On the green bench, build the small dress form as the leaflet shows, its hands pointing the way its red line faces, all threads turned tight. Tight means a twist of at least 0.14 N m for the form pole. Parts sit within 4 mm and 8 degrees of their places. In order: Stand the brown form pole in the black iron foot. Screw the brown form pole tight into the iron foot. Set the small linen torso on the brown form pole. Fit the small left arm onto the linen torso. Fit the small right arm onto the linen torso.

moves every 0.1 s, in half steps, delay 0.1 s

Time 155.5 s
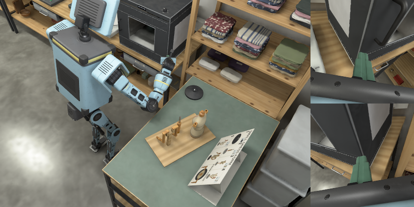C551 R534836639504541591600501495000e501848529 L421836724585546526528501404000e324850667

R461452432489518502500 L499464413492504520500
R465444434488518503500 L521462413494506519500
R468436435487518502500 L538462414494506519500e540474558
R470432438487516502500 L546462418494504519500e562474566
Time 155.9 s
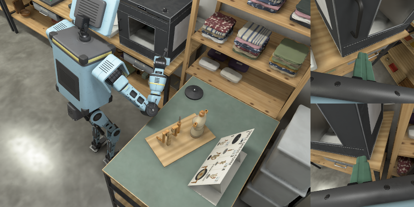C551 R525825624516549586598501481000e501846518 L422828705578558521525500403000e321845671

R472432442488516501500 L546464425495504518500e578470568
R475434447489516502500 L543466432495504518500e587470559
R480452460492512503500 L533476449496504512500
R487468475496506501500 L522482465497502507500
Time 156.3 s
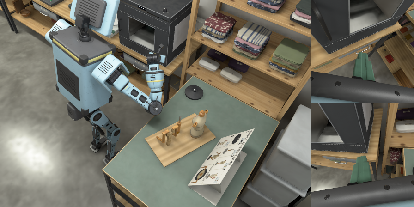C551 R519811612526556579595500469000e508838516 L431821689570569517523500403000e337839685

R493488490496502501500 L510494483
L504496495
L500500500500502500500
hold
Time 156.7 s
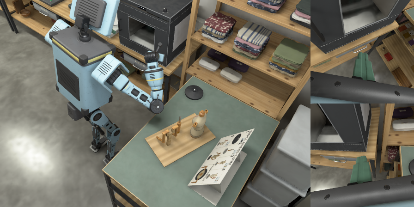C551 R517809610527558577594500467000e511835517 L433819685569571516523500403000e344837688

hold
hold
B500499496
B500497490
B500496483
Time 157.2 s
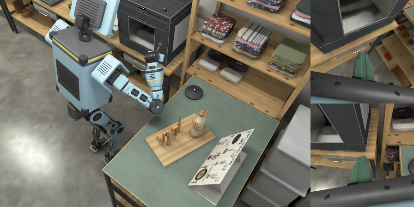C551 R518809610527558577594500467000e511835516 L433819685569571515522500402000e344837688

B500494477
B499492470
B499491463
R500500497 B500489457
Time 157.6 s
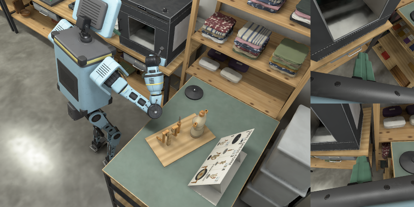C551 R522809597533558575591500459000e508835507 L444819680570571510514500401000e354837689

B500488452
B499486446
B499485441
B499484436
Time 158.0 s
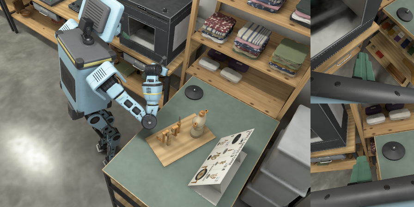C551 R528809573545558569584500446000e500835487 L464819667571571499498500400000e374837690

B499483432
B499482428
B498481426
B498480422
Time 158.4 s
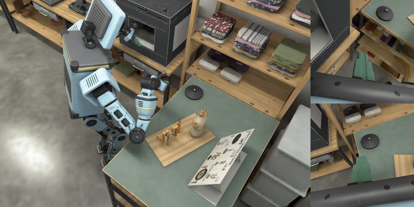C551 R529809540558558558571500429000e484835462 L486819645569571484477500403000e403837687

B498480419
B498480418
B498479418
B499479416
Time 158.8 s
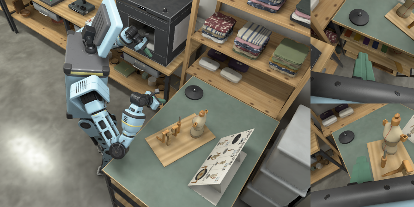C551 R522809501570557542551500414000e460835437 L506819614563571467454500411000e435837675

B499479417
B498479416
B498479418
B498480421
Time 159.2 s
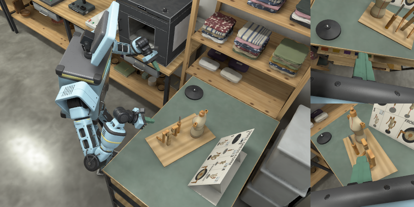C551 R504809465579558522527500404000e428835419 L518819577552571452433500426000e465837655

B499481423
B499482426
B499482429
B499483432
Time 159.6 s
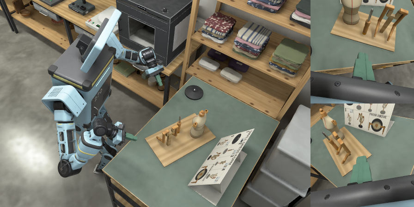C551 R481809437582557504504500400000e395835409 L520819543540571442417500444000e488837630

B499484436
B499485442
B499487448
B499488452
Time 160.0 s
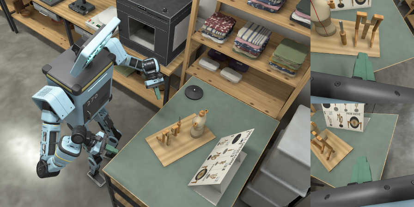C551 R458809418581557488485500401000e368835407 L516819515528571435408500460000e501837606

B499489459
B500491465
B500493471
B500495478
